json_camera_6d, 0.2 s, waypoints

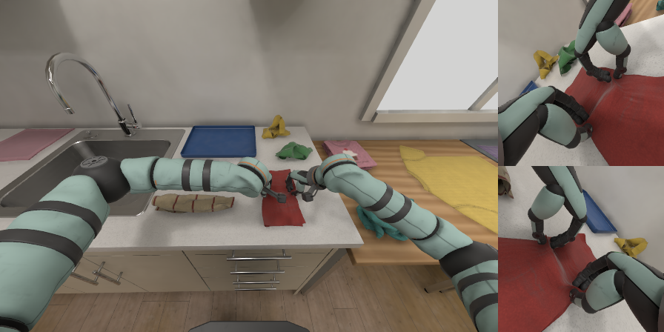R 146 87 558, -7 73 68, -41 -64 65, 6, tips 14 34 101, 18 49 103, 4 56 103. L 55 91 553, 7 73 68, -31 67 -68, 8, tips 14 -33 101, 18 -51 103, 4 -55 104. Base. Head 0 35. Camera 1365, 0 -73 -68
{"right": {"position": [0.146, 0.087, 0.558], "rotation": [-0.910, 0.234, -0.343, -0.410, -0.640, 0.650], "gripper": 0.006, "thumb": [0.014, 0.034, 0.101], "index": [0.018, 0.049, 0.103], "middle": [0.004, 0.056, 0.103]}, "left": {"position": [0.055, 0.091, 0.553], "rotation": [0.948, 0.162, -0.274, -0.310, 0.666, -0.679], "gripper": 0.008, "thumb": [0.014, -0.033, 0.101], "index": [0.018, -0.051, 0.103], "middle": [0.004, -0.055, 0.104]}, "base": [0.000, 0.000, 0.000], "head": [0.000, 0.611]}

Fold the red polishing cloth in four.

{"right": {"position": [0.147, 0.089, 0.559], "rotation": [-0.910, 0.233, -0.342, -0.409, -0.639, 0.651], "gripper": 0.011, "thumb": [0.013, 0.029, 0.103], "index": [0.018, 0.052, 0.104], "middle": [0.003, 0.055, 0.103]}, "left": {"position": [0.055, 0.093, 0.553], "rotation": [0.948, 0.161, -0.273, -0.309, 0.665, -0.680], "gripper": 0.010, "thumb": [0.013, -0.029, 0.103], "index": [0.018, -0.051, 0.104], "middle": [0.003, -0.054, 0.104]}, "base": [0.000, 0.000, 0.000], "head": [0.001, 0.611]}
